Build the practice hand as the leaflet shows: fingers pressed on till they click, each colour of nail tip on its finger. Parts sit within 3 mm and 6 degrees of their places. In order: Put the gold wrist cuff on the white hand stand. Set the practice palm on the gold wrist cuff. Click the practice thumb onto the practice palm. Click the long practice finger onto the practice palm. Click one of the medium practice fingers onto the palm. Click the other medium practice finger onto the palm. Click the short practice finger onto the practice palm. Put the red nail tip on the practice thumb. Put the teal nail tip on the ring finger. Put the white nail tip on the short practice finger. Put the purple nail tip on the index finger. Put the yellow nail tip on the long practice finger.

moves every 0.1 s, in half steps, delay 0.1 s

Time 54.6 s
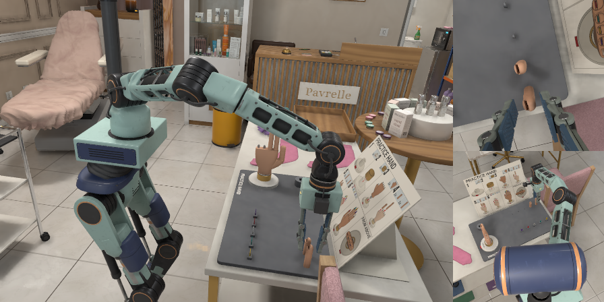C525 R565649431500600499599499484036e485549454

R500518500
hold
hold
R500500500500500500464
hold
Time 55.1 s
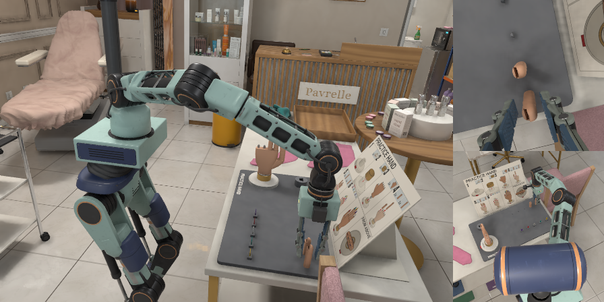C525 R565654432501600499599499484036e486551453

hold
hold
hold
hold
hold
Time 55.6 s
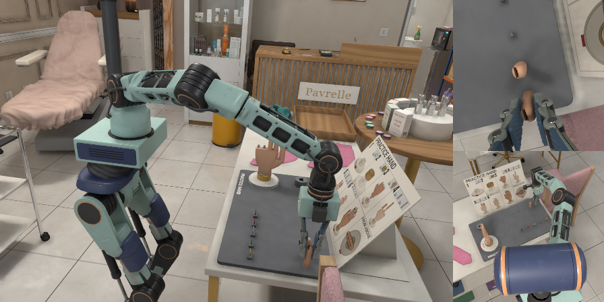C525 R565654432501600499599499484017e486551453

hold
R500482500
R500460500
R500436504500506500500
R496422514500514500500
R492410537500520500500e480436509
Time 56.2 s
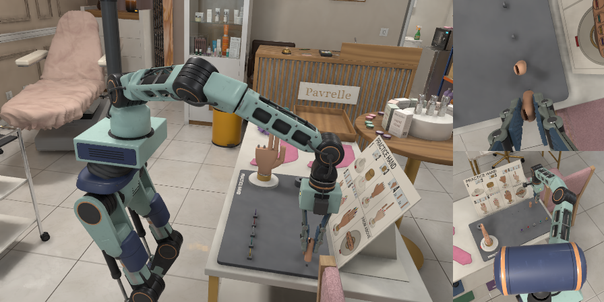C525 R565644432501600498598499481017e483543455

R487410562501526503500
R485422584501530503500
R482440601502534501500
R480452612502538501500
R477456612502538501500
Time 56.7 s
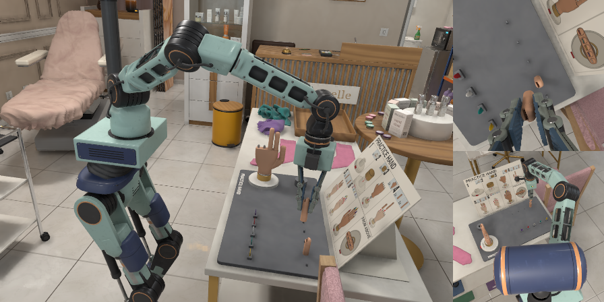C525 R562625450501600498591498458017e478526461

R478458611502540501500
R478456615503544502500e488446551
R479458613503544502500e491454550
R480458612501544503500e490454557
R479456613502544501500
